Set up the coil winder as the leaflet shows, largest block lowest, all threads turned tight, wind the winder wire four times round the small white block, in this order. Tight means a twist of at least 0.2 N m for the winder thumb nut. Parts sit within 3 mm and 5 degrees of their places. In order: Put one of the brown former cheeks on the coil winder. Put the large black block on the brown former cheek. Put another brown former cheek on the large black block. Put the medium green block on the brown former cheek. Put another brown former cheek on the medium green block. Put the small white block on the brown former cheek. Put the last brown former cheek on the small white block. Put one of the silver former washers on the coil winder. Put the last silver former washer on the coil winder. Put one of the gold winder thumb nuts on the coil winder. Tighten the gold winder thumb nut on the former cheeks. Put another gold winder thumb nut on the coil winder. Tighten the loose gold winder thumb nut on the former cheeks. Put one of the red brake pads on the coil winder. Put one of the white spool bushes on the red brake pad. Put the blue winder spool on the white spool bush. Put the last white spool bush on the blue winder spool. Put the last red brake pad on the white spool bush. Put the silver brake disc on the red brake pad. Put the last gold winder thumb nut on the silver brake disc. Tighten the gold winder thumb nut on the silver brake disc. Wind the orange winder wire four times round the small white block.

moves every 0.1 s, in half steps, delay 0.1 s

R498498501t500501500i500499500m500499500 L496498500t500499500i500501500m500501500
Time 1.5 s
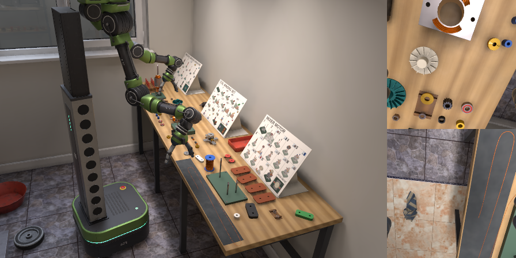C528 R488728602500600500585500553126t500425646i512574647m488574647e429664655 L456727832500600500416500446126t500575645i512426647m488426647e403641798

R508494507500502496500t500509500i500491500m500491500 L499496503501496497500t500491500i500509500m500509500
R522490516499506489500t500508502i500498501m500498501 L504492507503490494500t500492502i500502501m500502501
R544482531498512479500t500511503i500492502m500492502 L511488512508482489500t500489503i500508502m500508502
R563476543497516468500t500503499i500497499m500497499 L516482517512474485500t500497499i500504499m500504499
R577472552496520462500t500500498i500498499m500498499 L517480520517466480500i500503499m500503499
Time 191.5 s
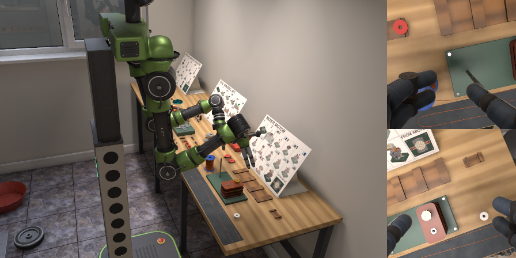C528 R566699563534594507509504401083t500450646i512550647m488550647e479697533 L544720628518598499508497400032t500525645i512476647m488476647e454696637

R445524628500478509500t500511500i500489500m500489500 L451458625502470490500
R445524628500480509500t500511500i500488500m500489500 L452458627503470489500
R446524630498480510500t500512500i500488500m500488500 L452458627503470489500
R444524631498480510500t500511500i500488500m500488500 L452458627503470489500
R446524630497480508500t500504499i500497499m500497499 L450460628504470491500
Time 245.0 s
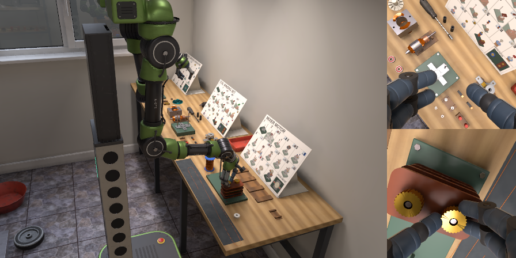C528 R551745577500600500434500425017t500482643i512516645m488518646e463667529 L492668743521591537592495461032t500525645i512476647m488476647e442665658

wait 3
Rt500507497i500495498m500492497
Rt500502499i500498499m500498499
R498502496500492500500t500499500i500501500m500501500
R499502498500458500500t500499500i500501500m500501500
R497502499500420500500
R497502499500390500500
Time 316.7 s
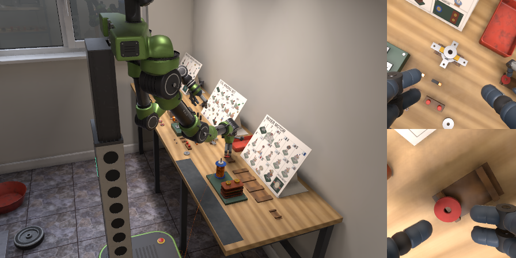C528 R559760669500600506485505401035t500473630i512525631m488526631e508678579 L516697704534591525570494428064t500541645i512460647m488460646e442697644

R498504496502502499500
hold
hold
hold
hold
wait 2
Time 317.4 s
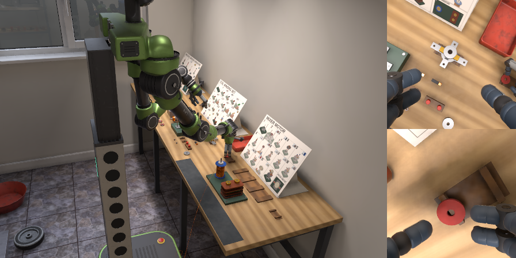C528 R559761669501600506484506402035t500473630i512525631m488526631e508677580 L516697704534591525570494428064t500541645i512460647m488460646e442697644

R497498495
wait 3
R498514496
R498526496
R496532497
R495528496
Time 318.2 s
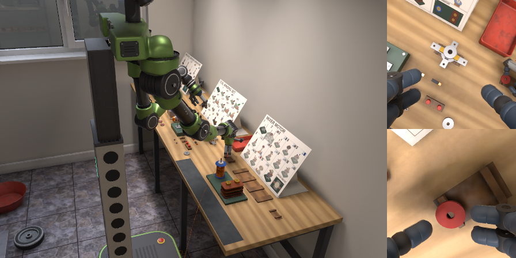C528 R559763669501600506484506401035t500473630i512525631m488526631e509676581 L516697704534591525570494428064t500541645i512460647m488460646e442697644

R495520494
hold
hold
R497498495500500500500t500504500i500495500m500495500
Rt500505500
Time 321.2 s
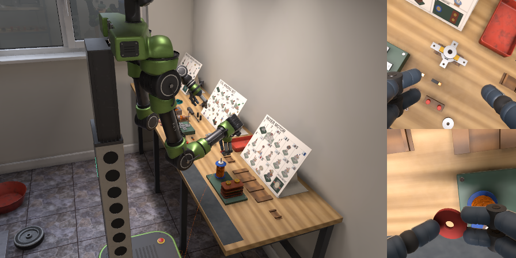C528 R547733625498600506535506407020t500480630i512517630m488518631e491694548 L516697704534591525569494428064t500541645i512460647m488460646e442697644

R481486420497466504500
R487506450499476503500
R494520471
R496520488
R499512494498498501500
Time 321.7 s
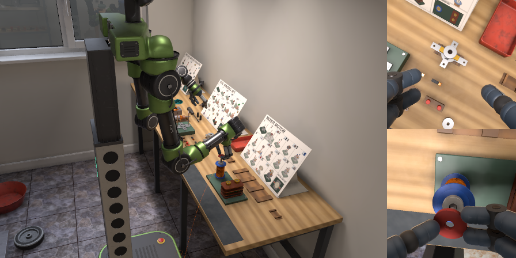C528 R543732612495600505551506414020t500480630i512517630m488518631e487696543 L516697704534591525570494428064t500541645i512460647m488460646e442697645

hold
hold
Rt500505497i500498500
R499502498
hold
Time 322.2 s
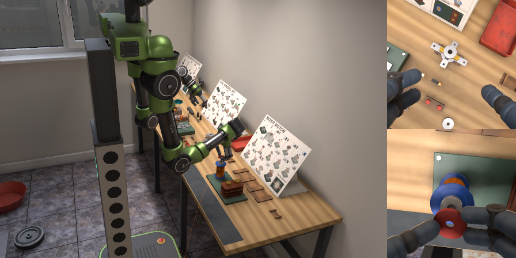C528 R543732612495600504552506415020t500481630i512517631m488518631e487696543 L516697704534591525570494428064t500541645i512460647m488460646e442697645

hold
R500504500
hold
hold
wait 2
R500506496503500501500
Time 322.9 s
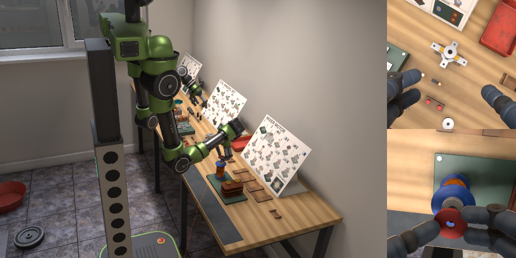C528 R543733613495600504552506415020t500481629i512518631m488518631e487696543 L516697704534591525570494428064t500541645i512460647m488460646e442697645

R500510496504500503500
R500514496505500504500
R501514497504500507500
hold
R501506497
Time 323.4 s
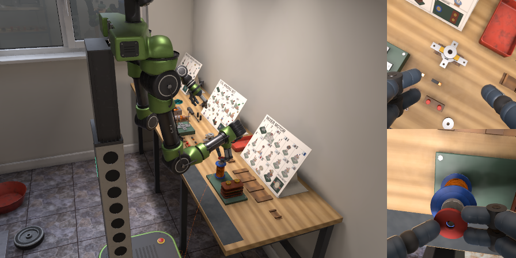C528 R543735613492600506552509415020t500481629i512518631m488518631e487696543 L516697704534591525570494428064t500541645i512460647m488460646e442697645

hold
hold
hold
R499514498
R499526498t500503498m500499500
R499532498t500501500i500499500
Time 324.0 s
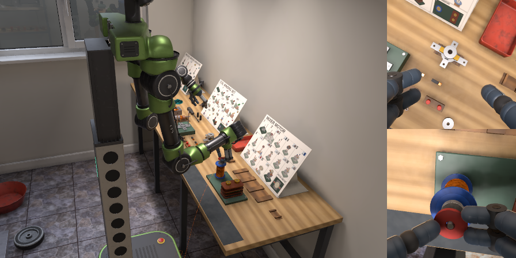C528 R543736613492599506551510415020t500481629i512518631m488518631e488696543 L516697704534591525570494428064t500541645i512460647m488460646e442697645

R499528498t500499500i500501500m500501500
R499518498t500498500i500502500m500502500
Rt500496500i500504500m500503500
Rt500495500i500505500m500504500
R500502496m500504500
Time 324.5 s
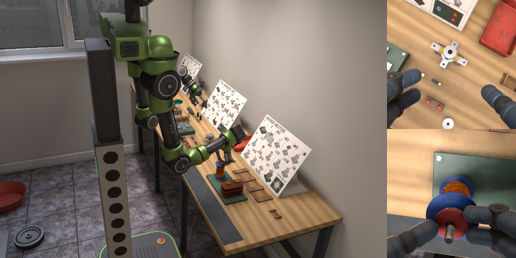C528 R543740613492599506552510415026t500478629i512520631m488521631e487696543 L516697704534591525570494428064t500541645i512460647m488460646e442697645

Ri500503500
Ri500502499
hold
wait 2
R499478498 L490500512500496500500
R497456499500498500500t500496500i500503500m500503499 L481500528500492500500
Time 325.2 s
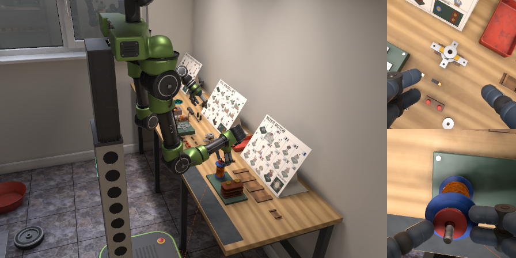C528 R543740613492599506551510415032t500475629i512524630m488524631e487696543 L516697704534591525570494428064t500541645i512460647m488460646e442697645

R493442508502490499500 L465500550500484500500
R482444521500480500500i500503500 L456502566500480500500
R465464545499468498500 L450502573500476500500
R446484569499460498500 L452500573502478499500
R430504591501454497500 L459500560502480499500
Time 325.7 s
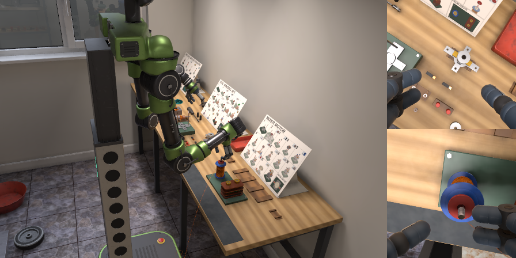C528 R541731616492599506559510420039t500471629i512527631m488527630e489695545 L510697714531591528576494436064t500541645i512460647m488460646e442697647

R421514603501452497500 L469500544503486501500
R417520609501452497500 L481500524501490502500
R414524611502452499500
R414528611502452499500
R414528611502454499500 L499500498
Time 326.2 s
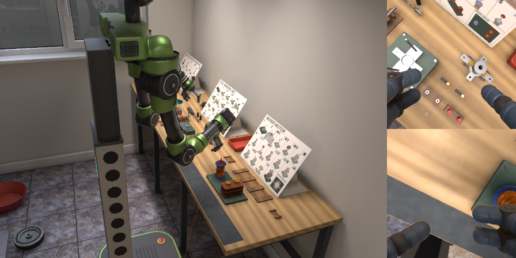C528 R526733636492600502582508443039t500471629i512528631m488527630e492693556 L504697724528591531582494443064t500541645i512460647m488460646e442696650

R414530611502454499500
R413532609502454499500
R414534608504452498500
R417534605504452498500
R425534594504454498500
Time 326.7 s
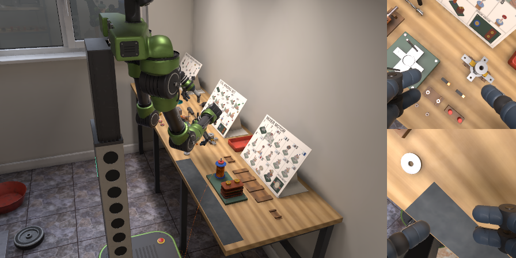C528 R509739660493600500596507473039t500471629i512528631m488527630e493685574 L504697724528591532583494444064t500541645i512460647m488460646e442696650

R437534578504458498500
R454528554504466498500
R470520529502474499500
R485510510502484499500
R493504499
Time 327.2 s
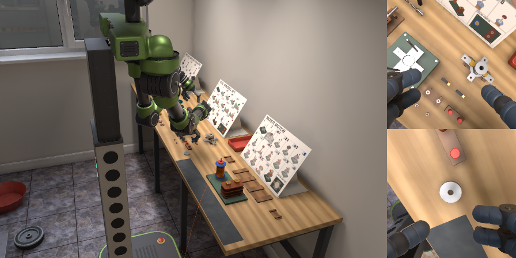C528 R498746676494600499600506500039t500471629i512528631m488527630e493674592 L504697724528591532582494444064t500541645i512460647m488460646e442696650

hold
hold
hold
hold
R497508495e502484526 L498510496e502508512
R499524494e502502526 L500526496e502524512
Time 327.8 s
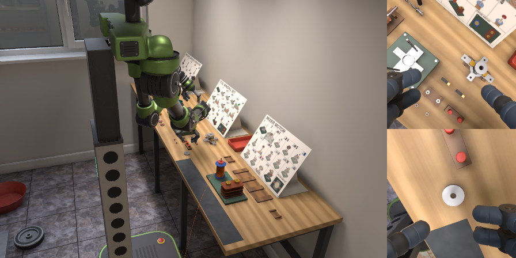C528 R497747676494600500600506504039t500471629i512528631m488527630e493672594 L504697724528591532582494444064t500541645i512460647m488460646e442696650

R499544494e503516528 L500546496e501542511
R499560494e502524530 L500560496e500552509
R497564495e503524532 L501566497e500554509
R497560495e502526530 L499562498e501554511
R497546495e501532524 L499548498e504552516
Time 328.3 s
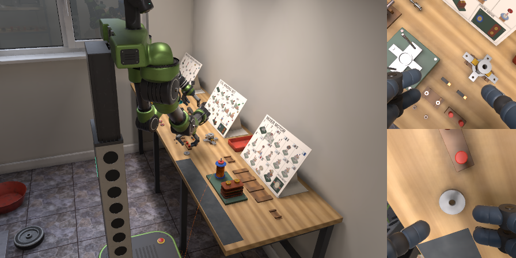C528 R497755676494600500600506504039t500471629i512528631m488527630e493679594 L504706724528591531582494444064t500541645i512460647m488460646e442704649

R499528494e500524521 L498530496e506540520
hold
hold
hold
hold
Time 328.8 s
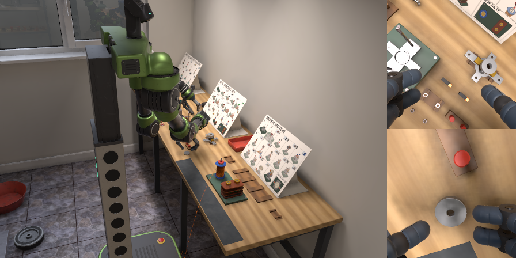C528 R497761676494600500600506504039t500471629i512528631m488527630e493687594 L504712724528591532582494444064t500541645i512460647m488460646e442711650

R496514493
R496526493
R496534493
R496528493
R496518493
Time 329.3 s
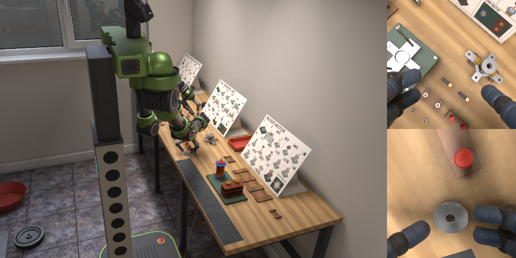C528 R497766676494600499600506504039t500471629i512528631m488527630e493686595 L504712724528591532582494444064t500541645i512460647m488460646e442711650

hold
hold
Rt500504500i500496500m500496500
Rt500505500i500495500
Rt500505500i500495500m500495500
Rt500505500i500495500m500495500
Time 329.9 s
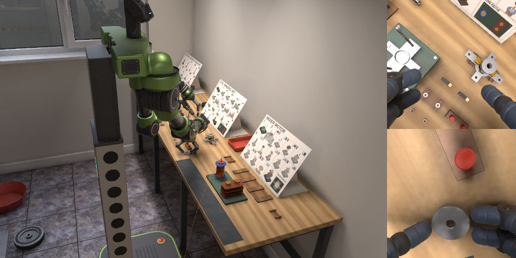C528 R497767676494600500600506504034t500474629i512525631m488525630e493685596 L504712724528591532582494444064t500541645i512460647m488460646e442711650

Rt500505500i500495500m500495500
Rt500505500i500495500m500496500
Rt500505500i500495500m500501500
Rt500501499i500499499m500499499
Rt500503498i500497498m500497499
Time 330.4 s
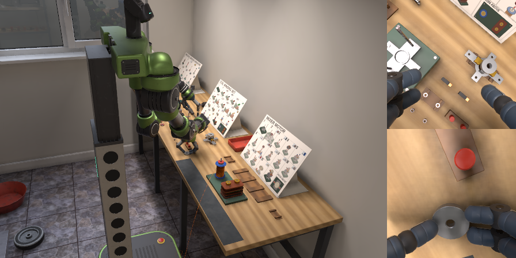C528 R497767676494600500600506504025t500479630i512521631m488522630e493685596 L504712724528591532582494444064t500541645i512460647m488460646e442711650

Rt500505496i500495497m500495498
Rt500506497
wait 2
R498484492500502500500
R500468491500506500500
R510456481501518502500
R523452466501530502500
R536450445500540500500
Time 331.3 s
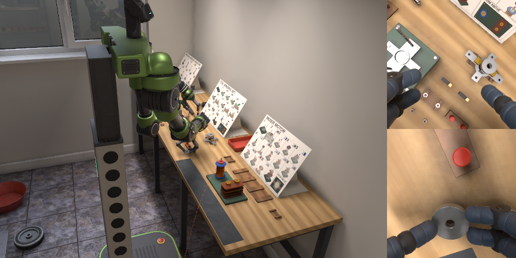C528 R497764676494600500600506501025t500479629i512521631m488521630e493688593 L504712724528591531582494444064t500541645i512460647m488460646e442711650

R549448429500544500500
R556446417500546500500
R561446409500548500500
R563446406500548500500
R565446405500548500500
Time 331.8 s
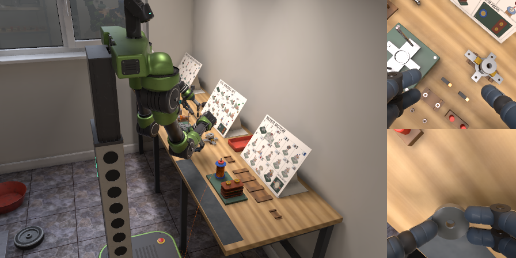C528 R507753663494600502596506471025t500479629i512521631m488521630e492700575 L504712724528591531582494444064t500541645i512460647m488460646e442711650

R567448404500548500500
R568448401500548500500
R568450401500548500500
R568452401500548500500
R568454401498548501500
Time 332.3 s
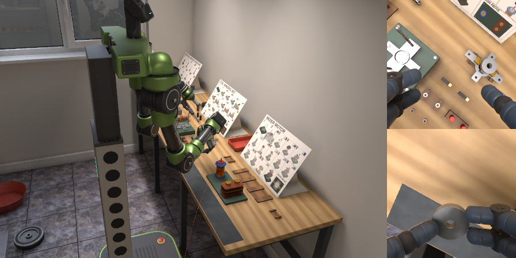C528 R520742644495600505581507441025t500479629i512521631m488521630e491707558 L504712724528591531582494444064t500541645i512460647m488460646e442711650

R566454402498548501500
R565456405499548498500
R563460408499548498500
R559466415499548498500
R554472422500546500500
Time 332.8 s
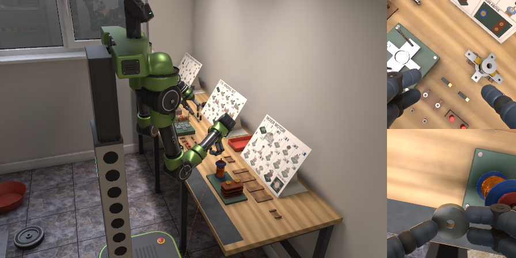C528 R534733625497600506556507418025t500479629i512521631m488521630e489710548 L504712724528591531582494444064t500541645i512460647m488460646e442711650

R543484437500542500500
R532494454500536500500
R518510470497526499500
R508520485
hold
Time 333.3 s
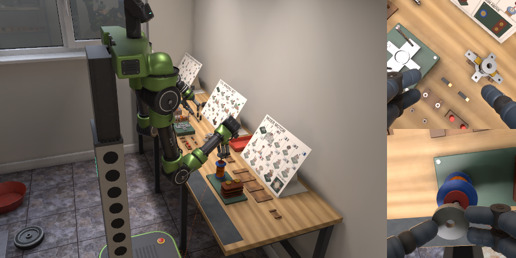C528 R542729613498600507531507405025t500479629i512521631m488521630e486711543 L504712724528591532582494444064t500541645i512460647m488460646e442711650

hold
hold
hold
hold
R501504497
R501504497498500501500
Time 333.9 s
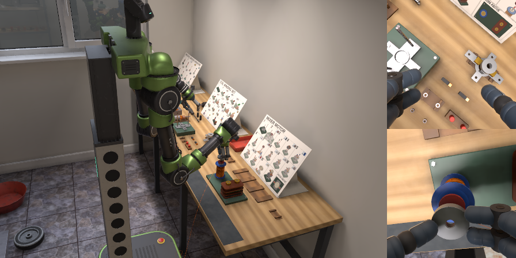C528 R543731612499600506529506404025t500479629i512521631m488521630e485711542 L504712724528591532582494444064t500541645i512460647m488460646e442711650

R503506496
R501508497
R501512497498500501500
R501512497
R499510498
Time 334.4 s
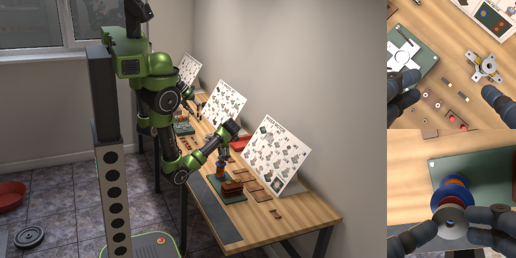C528 R543733612498600505529505404025t500479629i512521631m488521630e486711542 L504712724528591532582494444064t500541645i512460647m488460646e442711650

R498508496
hold
hold
hold
R498510496
R498520496t500505498i500496498m500497499
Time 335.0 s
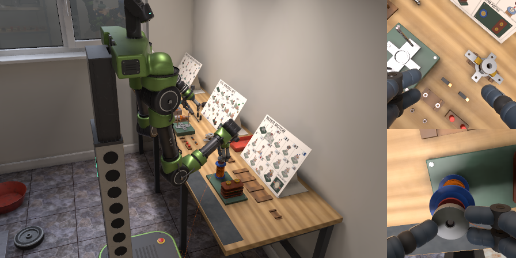C528 R543734612498600504529505404025t500479629i512521631m488521630e486711542 L504712724528591532582494444064t500541645i512460647m488460646e442711650

R498526496t500502500i500499500m500499500
R498524496t500499500i500501500m500501500
Rt500497500i500502500m500502500
Rt500496500i500504500m500504500
R501504497t500494500i500506500m500505500
